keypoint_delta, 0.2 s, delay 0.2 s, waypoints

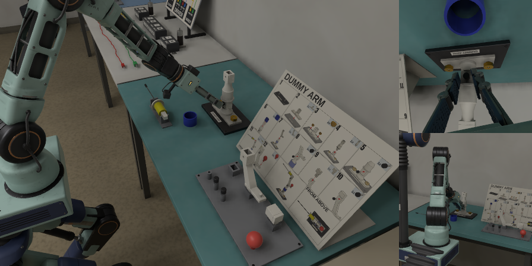R 59 634 948, 71 69 16, -40 21 89, 28. Base. Camera 716, 0 64 77, 100 0 0

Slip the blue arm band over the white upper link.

R470478493516493464484509535 B500500500
